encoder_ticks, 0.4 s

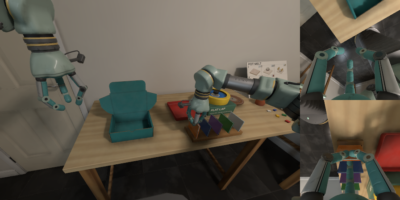R joints 108 53 -101 101 -115 112 -139, 489 -310 94, 0 0 -100, 86 -50 0, 4, tips 0 -10 145, 6 1 146, -12 7 147. L joints 133 34 -102 92 -100 127 -78, 450 183 295, 0 0 -100, 0 -100 0, 35, tips 0 26 147, 22 -12 146, -22 -13 147. Torso joints 284. Camera 115 -17 482, 84 -15 -52, -18 -98 0
3277,2653,901,3196,734,3320,461,4,0,-10,145,6,1,146,-12,7,147,3556,2436,888,3091,910,3494,1164,35,0,26,147,22,-12,146,-22,-13,147,284

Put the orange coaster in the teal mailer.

3382,2627,887,3142,758,3417,383,0,0,-1,140,-9,-1,138,7,-4,135,3556,2436,888,3091,910,3494,1164,35,0,26,147,22,-13,147,-22,-13,147,284
